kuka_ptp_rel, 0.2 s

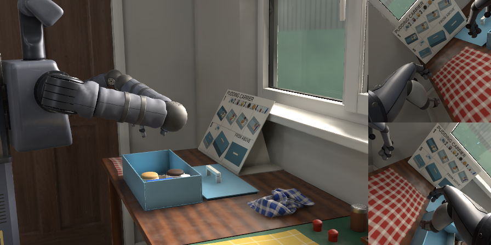R joints 73 15 -76 117 39 -111 92, 468 9 147, 2 0 -100, 99 -11 2, 60, tips 15 10 124, 24 85 125, 6 84 125, -10 40 66, -21 39 59. L joints 54 56 -48 118 59 -75 29, 523 213 148, 1 -1 -100, -92 39 -1, 60, tips 15 -9 124, 24 -84 125, 6 -85 126, -10 -40 66, -21 -39 60. Torso joints 613. Base. Camera -296 -1490 508, 51 84 -19, 85 -52 -3

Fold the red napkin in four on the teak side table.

R: PTP_REL {A1 0.19, A2 0.20, A3 -1.59, A4 -0.24, A5 -0.14, A6 1.22, A7 0.94}
R: GRIP(60.4)
L: PTP_REL {A1 -1.02, A2 0.21, A3 -0.27, A4 -0.14, A5 -0.72, A6 1.08, A7 -0.12}
L: GRIP(60.5)
